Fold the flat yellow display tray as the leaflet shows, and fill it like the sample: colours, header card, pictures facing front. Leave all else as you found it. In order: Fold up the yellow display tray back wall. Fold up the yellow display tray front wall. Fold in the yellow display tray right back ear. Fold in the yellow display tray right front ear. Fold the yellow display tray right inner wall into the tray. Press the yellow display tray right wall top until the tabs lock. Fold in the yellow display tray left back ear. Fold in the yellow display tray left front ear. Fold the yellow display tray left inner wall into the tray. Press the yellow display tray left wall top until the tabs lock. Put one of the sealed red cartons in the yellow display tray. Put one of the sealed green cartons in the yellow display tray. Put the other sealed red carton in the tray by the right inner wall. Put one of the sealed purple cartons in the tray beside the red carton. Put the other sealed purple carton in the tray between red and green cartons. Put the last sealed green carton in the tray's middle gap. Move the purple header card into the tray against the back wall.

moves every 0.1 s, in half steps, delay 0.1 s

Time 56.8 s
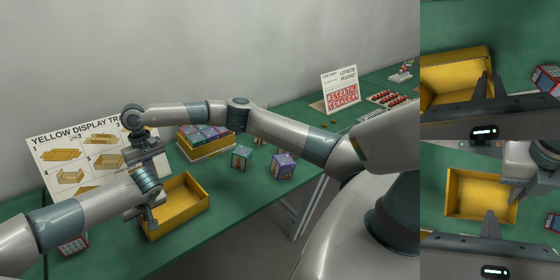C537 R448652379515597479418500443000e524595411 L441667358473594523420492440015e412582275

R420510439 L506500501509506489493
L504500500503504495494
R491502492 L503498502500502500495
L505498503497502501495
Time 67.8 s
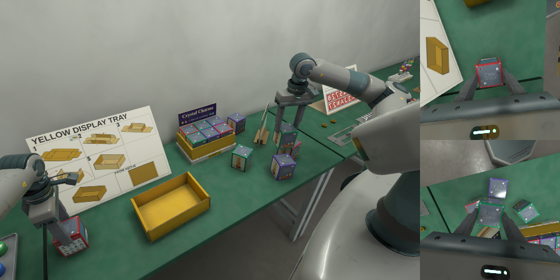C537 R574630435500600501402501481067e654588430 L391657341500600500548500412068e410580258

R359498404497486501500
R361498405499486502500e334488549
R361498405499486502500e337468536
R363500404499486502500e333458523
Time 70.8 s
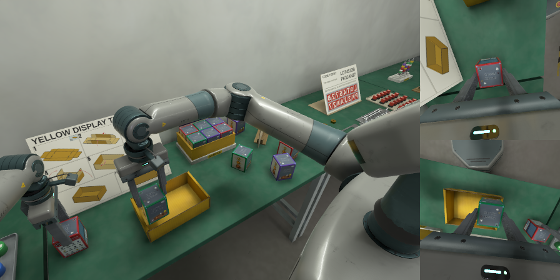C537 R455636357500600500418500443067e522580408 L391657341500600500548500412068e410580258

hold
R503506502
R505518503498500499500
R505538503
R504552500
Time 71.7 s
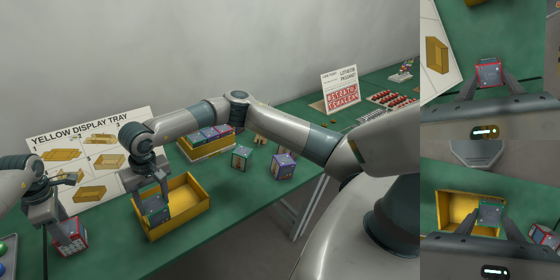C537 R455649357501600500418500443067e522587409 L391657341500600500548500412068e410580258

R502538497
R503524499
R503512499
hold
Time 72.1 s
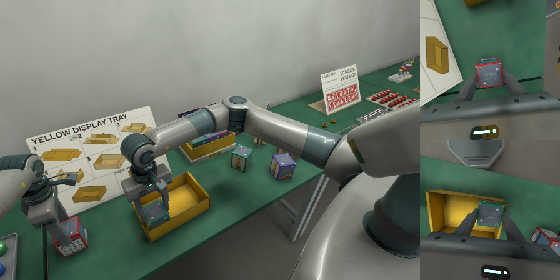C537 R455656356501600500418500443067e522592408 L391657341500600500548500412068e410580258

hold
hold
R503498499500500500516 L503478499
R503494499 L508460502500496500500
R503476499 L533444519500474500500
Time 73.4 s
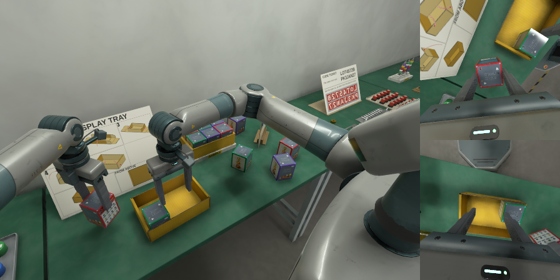C537 R474646370500600500418500442083e539587423 L417638356500600500596500472068e414566270

R638496589499498497500 L611456560501404498500e535454577
R638496590499498497500 L611472560501404498500e536460578
R639496592501496498503 L605486557501408498500e539464577
R637496591 L581500544500430500500e531478563
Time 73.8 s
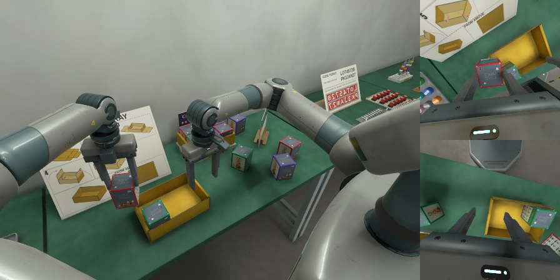C537 R497645385500600500419500441083e563588436 L435630366500600501596500527068e419557282

R637496591501496498500 L551506527500456500500
R636496589e675500523 L522506510500480500500
R636494589
R634494588501498498500
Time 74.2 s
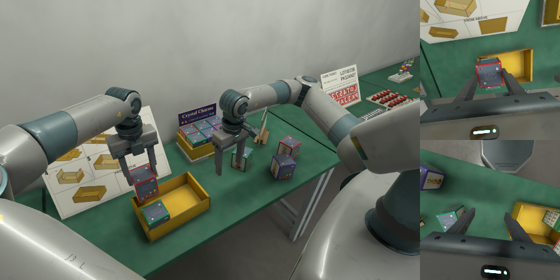C537 R520645400500600500420500439086e591589443 L445631372499600500583500556068e423554290

R636494589
R635496590501496498500e672508476 L502498497
R635496590e663504464
R633494589e659502454
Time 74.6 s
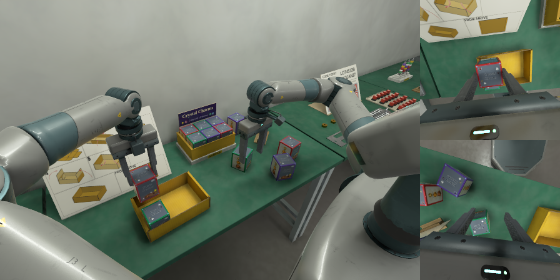C537 R542644415500600500421500438086e622590442 L446631372500600500582500557068e424555290

R634496588501498498500e648504446
R633494589e637504440
R633494589501496498500e623502436
R633494589
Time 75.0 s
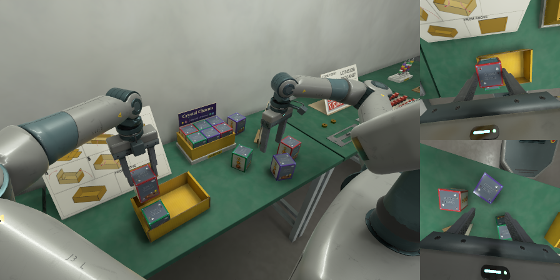C537 R565644431500600499422499437086e649590433 L446631372500600500583500556068e423554290

R629494585
R600496563
R564496541
R529498518
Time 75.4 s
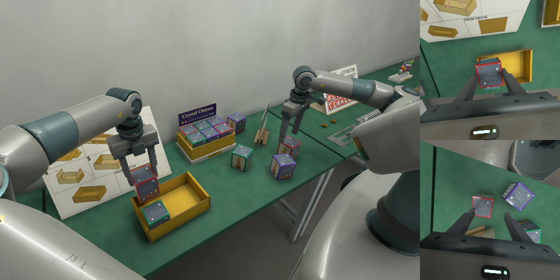C537 R586643445500600499423499436086e666590422 L446631372500600500583500556068e423554290

hold
hold
R500496496500498500500
R500496496
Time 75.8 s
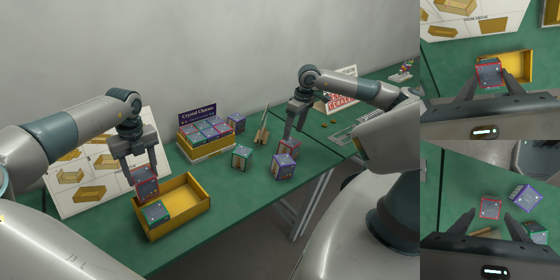C537 R590643448500600500423500436086e669590420 L446631372500600500583500556068e423554290

hold
hold
R499514497502502501500 L498498492500498500500
R500530496502502501497 L497498489501496498500
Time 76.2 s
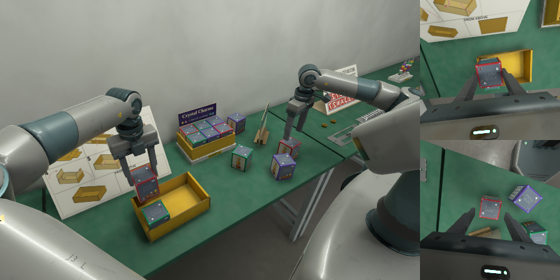C537 R590643448500600499424500435086e669590420 L446631372500600500583500556068e423554290

R500548496 L497504489
R500554496500502500497 L499514493
R501550498 L500532496
R501544498500500500497 L499548497
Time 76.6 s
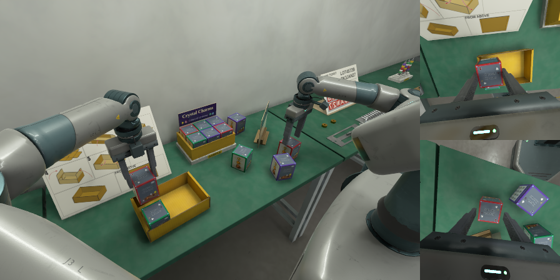C537 R590651447500600500423500436080e669591419 L445632371500600501582499558068e423555289

R501530498 L499562497
R499516497502500501497 L498570495
R499506497 L499572493
R499500497500500500497 L497572489
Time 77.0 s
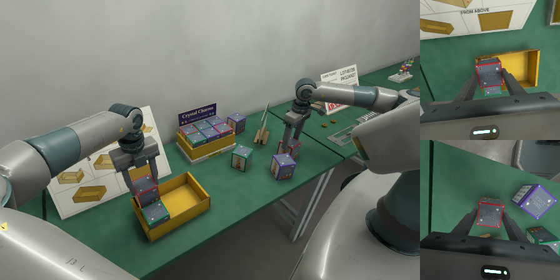C537 R590656448500600500423500436074e670592419 L445643371500600500582499558068e421560290

L498564492
R501498498501500498497 L498552492
L499536497
R501498498500500500497 L500524496
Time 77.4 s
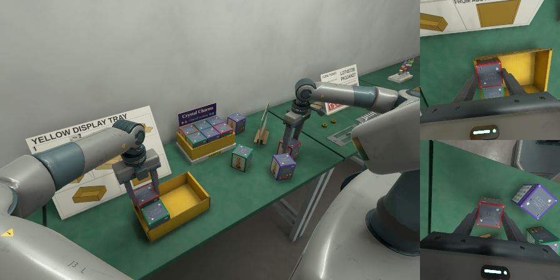C537 R590657448500600500423500436069e670592419 L445654370500600501582499558068e419566290

R500498496500500500500
hold
hold
hold
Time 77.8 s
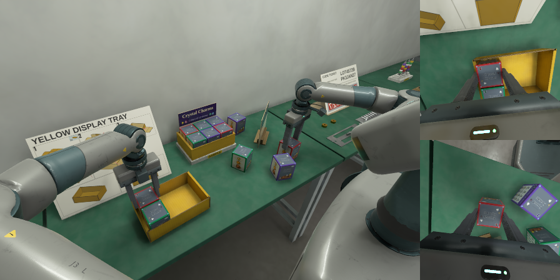C537 R590657448500600500423500436067e670592419 L445656370500600501582499558068e419568291

hold
hold
hold
R498498495
R497498494
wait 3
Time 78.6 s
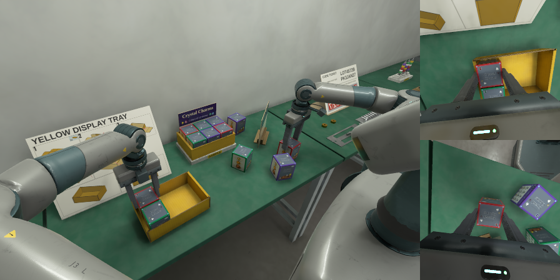C537 R590657447500600500423500436067e670592419 L445656370500600501582499558068e419568291

R499478497 L499498497500500500517
R498454496 L499494497
R485418489 L499476497
R467392477 L497454494
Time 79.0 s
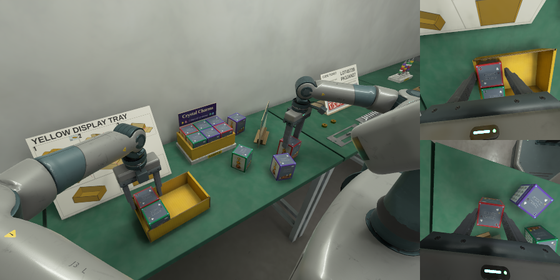C537 R589653447500600500423500436067e669591419 L445656370500600500582499558085e419568291

R445378460 L479440472500498500500e497466469
R425380446500502500500e422478552 L457440446500494500500
R400412429e403476562 L433452416500490500500
R380450416500504500500e385476566 L414464396500488500500
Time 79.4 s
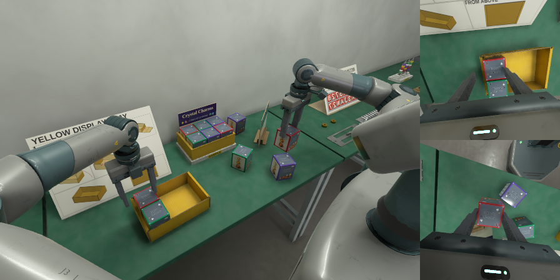C537 R580634441500600500422500437067e662589425 L441647365500600501581500559085e419563286

R366482408e366480566 L407474385500488500500
R361496405e354480562 L403480383500488500500
R361498405500502500500 L406480382500488500500
R362498403499504502500 L410480387498488499500
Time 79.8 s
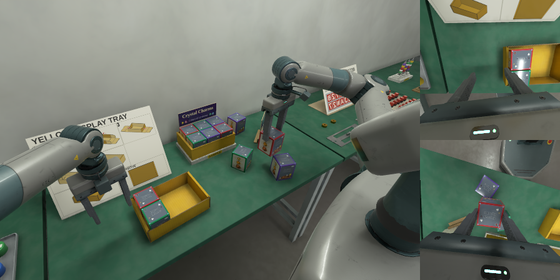C537 R558630426500600501422501438067e642585436 L425642347500600501576499565085e414562265

R363498402 L430484412498490499500
R362500403499504502500 L456488443
R363504404e318486512 L481494473499496502500
R364508407e321486500
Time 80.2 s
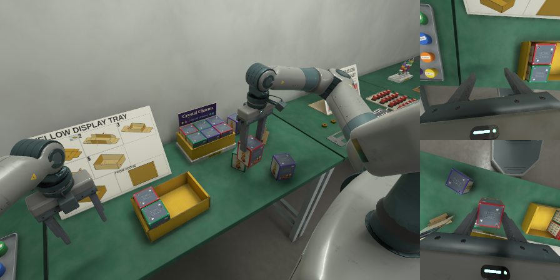C537 R534630410500600501420501440067e613583443 L414640333501600501573499569085e413564248

R364510407499502502500e323488487
R362512406499504502500e327490476 L501498498
R363512404
R363512404
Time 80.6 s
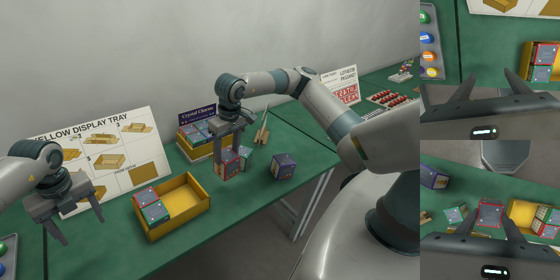C537 R511632395501600500419501441067e583580441 L413640333500600500572500569085e413564247

R364512407499502502500
R369514410
R401514432499502502500
R439512458501502503500
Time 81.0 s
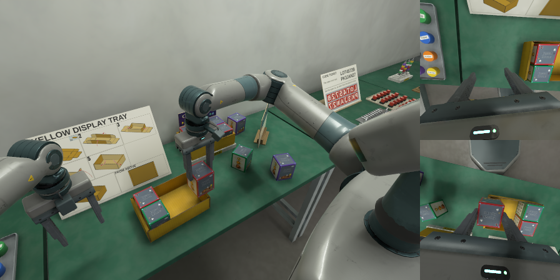C537 R488635379501600500418501442067e556580433 L413640332500600500572500569085e413564247

R475506483
hold
hold
hold
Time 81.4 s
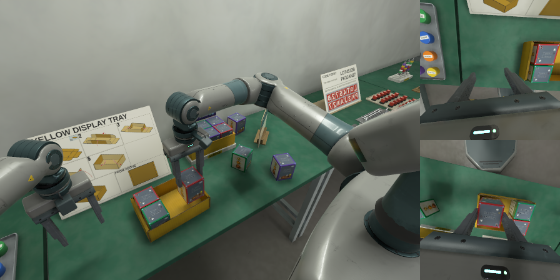C537 R483636376501600501418501443067e547580428 L413640333500600500572500569085e413564247

hold
hold
hold
R505498503 L504496500
R507498504 L505496503
